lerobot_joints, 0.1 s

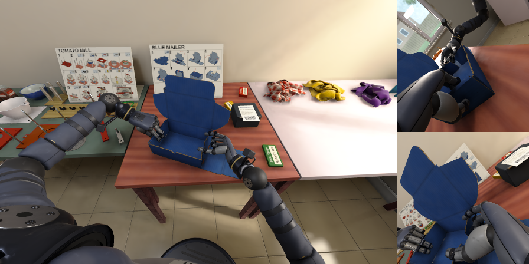R joints 13 14 -39 109 34 -27 70, 487 100 73, 4 99 -16, 100 -4 3, 45, tips 22 7 125, 17 89 126, 6 44 73, -9 40 64, -21 40 58. L joints 29 61 -26 89 117 -81 -87, 476 312 43, 14 -29 -95, 7 96 -28, 3, tips 17 -43 121, 24 -60 125, 7 -61 125, -10 -42 54, -22 -42 51. Torso joints 611. Base. Camera 124 22 523, 66 19 -73, 28 -96 0
{"right_j1.pos": 13.2, "right_j2.pos": 14.4, "right_j3.pos": -39.1, "right_j4.pos": 109.3, "right_j5.pos": 34.0, "right_j6.pos": -26.9, "right_j7.pos": 70.3, "right_grip.pos": 47, "right_thumb_x.pos": 22.0, "right_thumb_y.pos": 6.7, "right_thumb_z.pos": 125.4, "right_index_x.pos": 16.6, "right_index_y.pos": 89.3, "right_index_z.pos": 125.8, "right_middle_x.pos": 6.4, "right_middle_y.pos": 43.5, "right_middle_z.pos": 72.9, "right_ring_x.pos": -9.5, "right_ring_y.pos": 40.1, "right_ring_z.pos": 64.5, "right_little_x.pos": -20.8, "right_little_y.pos": 39.7, "right_little_z.pos": 58.4, "left_j1.pos": 29.4, "left_j2.pos": 61.4, "left_j3.pos": -25.8, "left_j4.pos": 89.0, "left_j5.pos": 117.3, "left_j6.pos": -80.7, "left_j7.pos": -86.7, "left_grip.pos": 3, "left_thumb_x.pos": 16.7, "left_thumb_y.pos": -42.8, "left_thumb_z.pos": 120.6, "left_index_x.pos": 24.1, "left_index_y.pos": -60.4, "left_index_z.pos": 124.9, "left_middle_x.pos": 6.5, "left_middle_y.pos": -61.2, "left_middle_z.pos": 124.9, "left_ring_x.pos": -9.9, "left_ring_y.pos": -41.9, "left_ring_z.pos": 53.9, "left_little_x.pos": -22.3, "left_little_y.pos": -42.0, "left_little_z.pos": 51.4, "t1.pos": 610.8, "forward.pos": 0.0, "left.pos": 0.0, "turn_left.pos": 0.0}

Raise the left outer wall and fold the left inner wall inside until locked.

{"right_j1.pos": 13.3, "right_j2.pos": 14.6, "right_j3.pos": -39.4, "right_j4.pos": 108.6, "right_j5.pos": 34.4, "right_j6.pos": -26.6, "right_j7.pos": 70.1, "right_grip.pos": 52, "right_thumb_x.pos": 15.1, "right_thumb_y.pos": 2.3, "right_thumb_z.pos": 124.8, "right_index_x.pos": 15.2, "right_index_y.pos": 90.9, "right_index_z.pos": 126.0, "right_middle_x.pos": 6.4, "right_middle_y.pos": 43.6, "right_middle_z.pos": 72.3, "right_ring_x.pos": -9.5, "right_ring_y.pos": 40.0, "right_ring_z.pos": 63.9, "right_little_x.pos": -20.6, "right_little_y.pos": 39.8, "right_little_z.pos": 58.4, "left_j1.pos": 26.6, "left_j2.pos": 60.7, "left_j3.pos": -23.8, "left_j4.pos": 88.3, "left_j5.pos": 119.9, "left_j6.pos": -79.8, "left_j7.pos": -91.5, "left_grip.pos": 0, "left_thumb_x.pos": 18.4, "left_thumb_y.pos": -62.3, "left_thumb_z.pos": 110.8, "left_index_x.pos": 20.6, "left_index_y.pos": -43.7, "left_index_z.pos": 119.0, "left_middle_x.pos": 5.3, "left_middle_y.pos": -45.4, "left_middle_z.pos": 117.0, "left_ring_x.pos": -10.4, "left_ring_y.pos": -43.1, "left_ring_z.pos": 55.6, "left_little_x.pos": -21.8, "left_little_y.pos": -42.0, "left_little_z.pos": 51.4, "t1.pos": 610.2, "forward.pos": -0.1, "left.pos": 0.0, "turn_left.pos": 0.0}
